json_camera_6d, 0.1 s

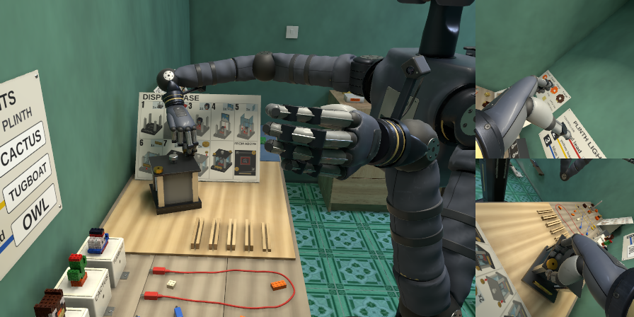R -155 -26 1190, -2 92 39, 47 35 -81, 29, tips 15 25 124, 24 69 125, 6 69 125, -10 40 66, -21 39 60. L 44 -50 435, -98 -19 2, 5 -19 98, 96, tips 15 12 123, 21 -106 124, 4 -106 125, -13 -107 122, -28 -104 102. Base. Camera 608, 3 -92 -40
{"right": {"position": [-0.155, -0.026, 1.190], "rotation": [0.882, -0.165, 0.442, 0.471, 0.355, -0.808], "gripper": 0.029, "thumb": [0.015, 0.025, 0.124], "index": [0.024, 0.069, 0.125], "middle": [0.006, 0.069, 0.125], "ring": [-0.010, 0.040, 0.066], "little": [-0.021, 0.039, 0.060]}, "left": {"position": [0.044, -0.050, 0.435], "rotation": [0.184, -0.963, -0.198, 0.054, -0.191, 0.980], "gripper": 0.096, "thumb": [0.015, 0.012, 0.123], "index": [0.021, -0.106, 0.124], "middle": [0.004, -0.106, 0.125], "ring": [-0.013, -0.107, 0.122], "little": [-0.028, -0.104, 0.102]}, "base": [0.000, 0.000, 0.000]}

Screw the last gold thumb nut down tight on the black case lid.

{"right": {"position": [-0.155, -0.027, 1.191], "rotation": [0.828, -0.205, 0.522, 0.560, 0.346, -0.752], "gripper": 0.021, "thumb": [0.015, 0.029, 0.124], "index": [0.024, 0.065, 0.125], "middle": [0.006, 0.065, 0.125], "ring": [-0.010, 0.040, 0.065], "little": [-0.021, 0.039, 0.060]}, "left": {"position": [0.044, -0.050, 0.435], "rotation": [0.185, -0.963, -0.198, 0.054, -0.191, 0.980], "gripper": 0.096, "thumb": [0.015, 0.012, 0.123], "index": [0.021, -0.106, 0.124], "middle": [0.004, -0.106, 0.125], "ring": [-0.013, -0.107, 0.122], "little": [-0.028, -0.104, 0.102]}, "base": [0.000, 0.000, 0.000]}
